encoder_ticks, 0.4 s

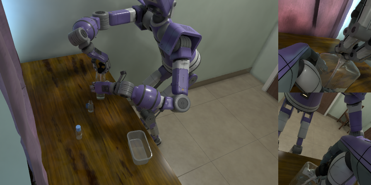R joints 123 -2 -78 53 120 -106 -95, 483 84 195, 0 0 -100, -92 38 0, 24, tips 15 27 124, 21 67 126, 4 66 125, -12 60 122. L joints 50 45 -20 113 85 -53 31, 489 96 104, -19 -80 -57, -97 23 0, 45, tips 15 -14 125, 20 -73 126, 4 -75 125, -12 -75 121. Torso joints 329. Camera 836 1012 958, -41 -61 -67, -88 46 12
3443,2029,1163,2650,3408,846,964,24,15,27,124,21,67,126,4,66,125,-12,60,122,2616,2565,1826,3329,3010,1441,2396,45,15,-14,125,20,-73,126,4,-75,125,-12,-75,121,329

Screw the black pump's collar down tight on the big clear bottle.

3443,2029,1163,2649,3408,846,963,10,17,46,119,20,55,122,5,59,123,-12,59,122,2616,2564,1826,3328,3010,1440,2396,30,15,-41,120,20,-59,123,5,-66,122,-12,-71,120,329
